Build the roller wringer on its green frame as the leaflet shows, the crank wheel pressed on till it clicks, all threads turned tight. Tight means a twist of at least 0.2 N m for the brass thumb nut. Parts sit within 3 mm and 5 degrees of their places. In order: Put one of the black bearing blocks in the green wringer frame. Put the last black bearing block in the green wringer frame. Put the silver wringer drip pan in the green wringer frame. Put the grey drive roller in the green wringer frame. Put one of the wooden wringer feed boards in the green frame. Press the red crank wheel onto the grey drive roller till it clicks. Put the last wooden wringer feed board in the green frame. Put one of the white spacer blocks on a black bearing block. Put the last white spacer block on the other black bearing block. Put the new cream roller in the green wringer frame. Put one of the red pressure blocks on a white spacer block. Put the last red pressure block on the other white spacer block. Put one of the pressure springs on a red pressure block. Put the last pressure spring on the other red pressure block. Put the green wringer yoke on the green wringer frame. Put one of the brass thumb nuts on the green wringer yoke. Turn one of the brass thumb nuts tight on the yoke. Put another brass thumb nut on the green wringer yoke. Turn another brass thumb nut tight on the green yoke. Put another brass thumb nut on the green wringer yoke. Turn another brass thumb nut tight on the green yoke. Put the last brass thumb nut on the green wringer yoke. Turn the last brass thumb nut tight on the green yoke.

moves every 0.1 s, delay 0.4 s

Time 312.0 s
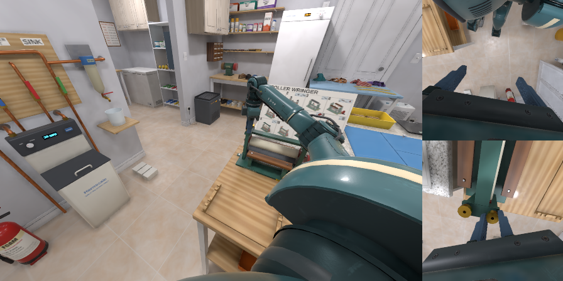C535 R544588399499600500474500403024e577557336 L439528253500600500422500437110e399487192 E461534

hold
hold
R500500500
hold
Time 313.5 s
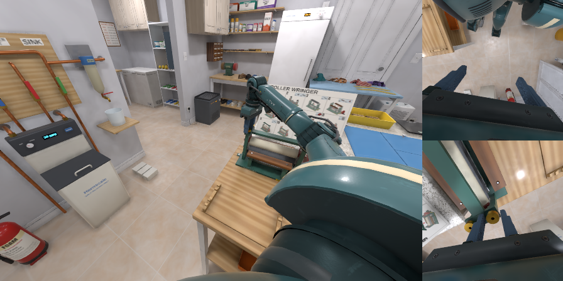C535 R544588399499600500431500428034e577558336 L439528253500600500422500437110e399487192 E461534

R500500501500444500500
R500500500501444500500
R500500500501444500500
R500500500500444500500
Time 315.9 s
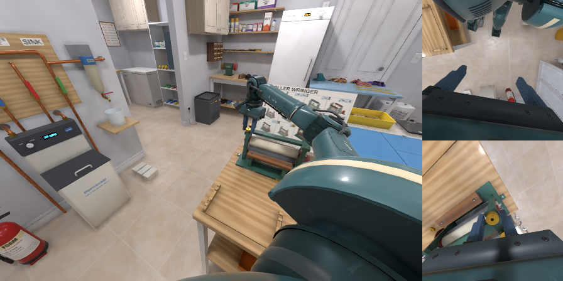C535 R544589399499600500421499562034e579552335 L439528253500600500422500437110e399487192 E461534

R500500500500462500500
R500500500500484500500
hold
hold
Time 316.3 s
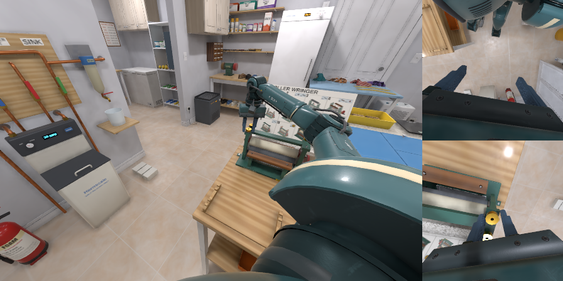C535 R544589399499600499401499485034e579552335 L439528253500600500422500437110e399487192 E461534

R500500500500501499486
hold
R500500500500500500500
hold
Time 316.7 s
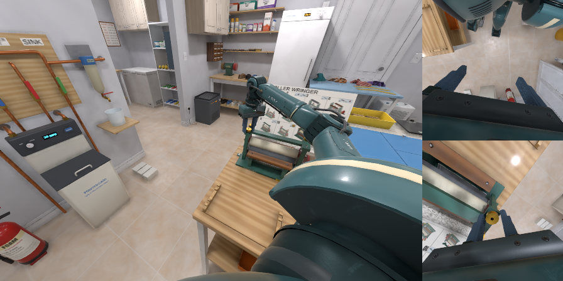C535 R544589399499600499404499471034e579551335 L439528253500600500422500437110e399487192 E461534

R500500500500501500500
R500500500500519500492
R500500500500541500500
R500500500500553500500
R500500500500556500500
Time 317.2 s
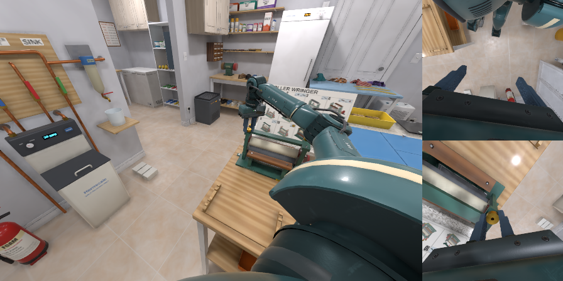C535 R544589399499600499404499471026e579551335 L439528253500600500422500437110e399487192 E461534

R499500500500557500500
R499500500500557500500
R499500500500557500500
R499500500500556500500
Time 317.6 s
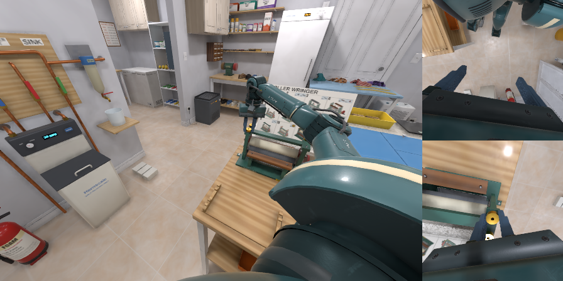C535 R544589399499600499404500529026e579552335 L439528253500600500422500437110e399487192 E461534

R499500500500556500500
R499500500500557500500
R499500500500557500500
R499500500500557500500
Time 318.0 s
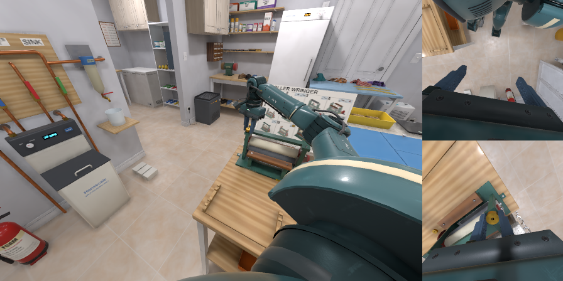C535 R544589399499600499457500590026e579553335 L439528253500600500422500437110e399487192 E461534

R499500500500557500500
R499500500500556500500
R499500501500557500500
R499500501500557500500
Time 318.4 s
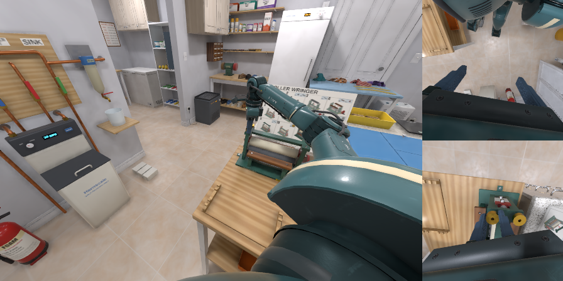C535 R544589399499600499537501593026e579553335 L439528253500600500422500437110e399487192 E461534

R499500501500556500500
R500500501500557500500
R500500501500557500500
R500500501500557500500
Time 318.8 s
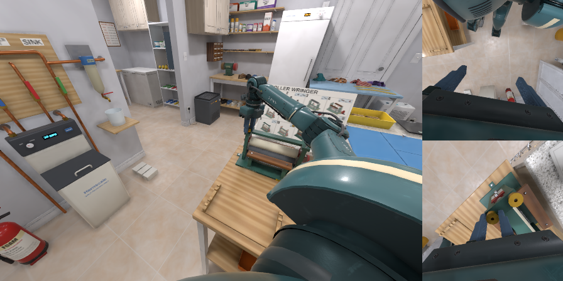C535 R544589399499600499594501535026e578554335 L439528253500600500422500437110e399487192 E461534

R500500501500557500500
R500500501500557500500
R500500501500558500500
R500500501500556500500
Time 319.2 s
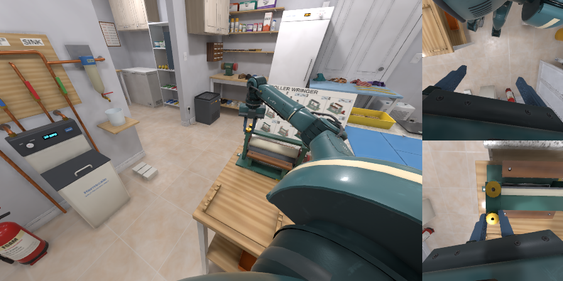C535 R544589399499600499589501455026e578555336 L439528253500600500422500437110e399487192 E461534

R500500500500556500500
R500500500500557500500
R500500500500557500500
R500500500500555500500
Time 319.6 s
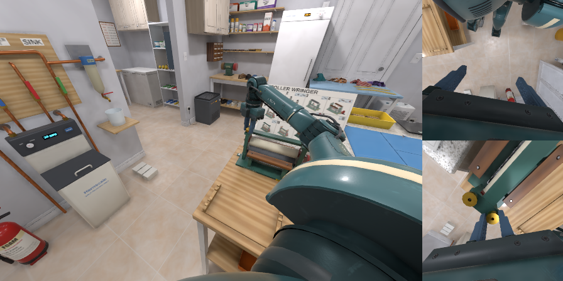C535 R544589399499600499527500404026e577556336 L439528253500600500422500437110e399487192 E461534

R500500500500538500500
R500500500500516500500
hold
hold
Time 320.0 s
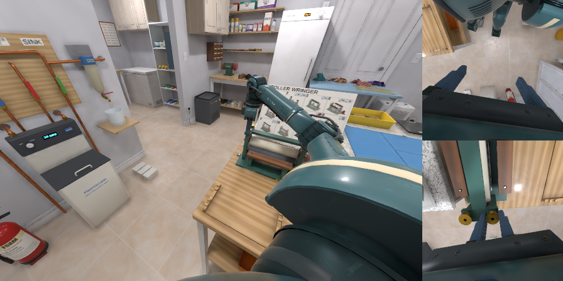C535 R544589399499600500447499415026e577558336 L439528253500600500422500437110e399487192 E461534

R500500500500500500510
R500500500500500500508
hold
hold
